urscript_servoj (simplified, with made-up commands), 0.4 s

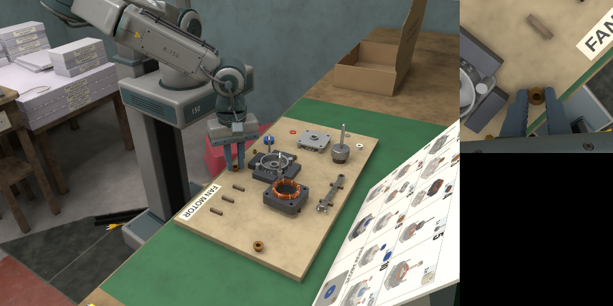R joints 81 63 70 128 -79 59 -105, 411 -174 39, 1 0 -100, -59 -81 -1, 18. Torso joints 528. Camera 890 -704 545, -57 61 -55, 75 65 -5
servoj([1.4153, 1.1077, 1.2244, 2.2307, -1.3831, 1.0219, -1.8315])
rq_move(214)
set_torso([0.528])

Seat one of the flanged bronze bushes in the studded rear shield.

servoj([1.4143, 1.0710, 1.2763, 2.2176, -1.3110, 1.0470, -1.8621])
rq_move(232)
